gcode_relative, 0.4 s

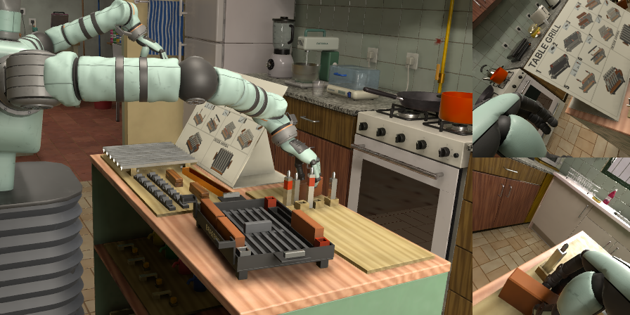R 681 -287 928, 22 6 -97, 27 -96 0, 14, tips 12 25 104, 19 50 106, 4 52 105. L 509 371 1117, 0 -1 -100, -90 44 0, 40, tips 13 -13 104, 18 -65 105, 3 -66 105. Base. Camera -73 -1350 1340, 44 86 -27, 89 -45 4

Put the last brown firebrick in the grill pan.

T1 G91 G1 X0.0 Y0.2 Z24.6 A0.0 B0.0 C0.0 S0.0
T2 G91 G1 X0.0 Y0.0 Z0.0 A0.0 B0.0 C0.0 S39.9
